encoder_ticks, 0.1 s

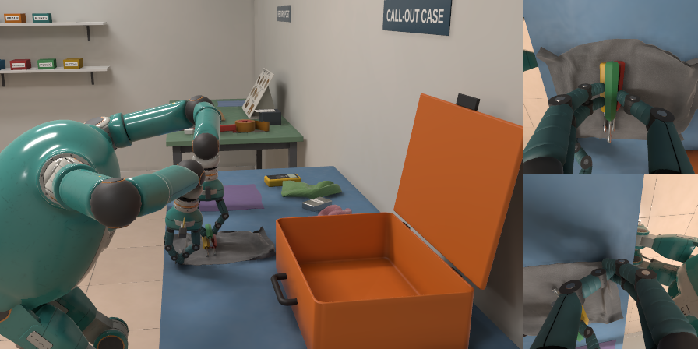R joints 84 96 -50 139 -72 77 66, 329 -223 824, -14 20 -97, -99 0 14, 0, tips 0 -3 145, 12 -4 144, -12 4 147. L joints 133 29 -86 97 -77 80 95, 410 -95 843, 0 0 -100, 100 -1 0, 14, tips 0 16 145, 12 -15 146, -12 -14 147. Torso joints 342. Base. Camera 346 -1591 1419, 13 95 -27, 99 -14 -1
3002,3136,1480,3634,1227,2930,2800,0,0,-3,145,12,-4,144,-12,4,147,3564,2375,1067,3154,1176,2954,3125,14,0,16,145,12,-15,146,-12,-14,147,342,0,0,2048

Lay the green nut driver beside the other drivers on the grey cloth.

3002,3136,1480,3633,1227,2929,2799,0,0,21,130,12,-17,136,-12,-18,135,3562,2374,1065,3154,1174,2952,3125,0,0,4,141,12,-5,142,-12,-4,142,342,0,0,2048
